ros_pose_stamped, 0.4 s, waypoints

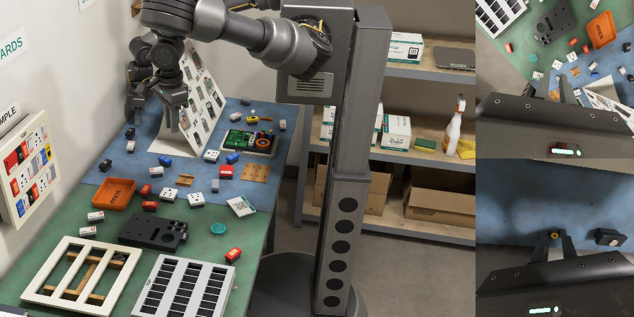R 649 -278 17, 14 3 -99, -21 98 0, 24. L 400 255 324, 0 0 -100, 61 -79 0, 20. Base. Camera 139 1442 1045, 6 -82 -56, -100 -8 2
right_pose: {position: {x: 0.6494, y: -0.2780, z: 0.0173}, orientation: {x: -0.103, y: 0.992, z: 0.005, w: 0.072}}
right_gripper: {position: 0.0236}
left_pose: {position: {x: 0.3996, y: 0.2546, z: 0.3244}, orientation: {x: -0.947, y: -0.320, z: 0.000, w: 0.001}}
left_gripper: {position: 0.0195}
base: {forward: 0.0000, left: 0.0000, turn_left: 0.000}

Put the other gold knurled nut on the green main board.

right_pose: {position: {x: 0.6495, y: -0.2779, z: 0.0173}, orientation: {x: -0.103, y: 0.992, z: 0.005, w: 0.072}}
right_gripper: {position: 0.0000}
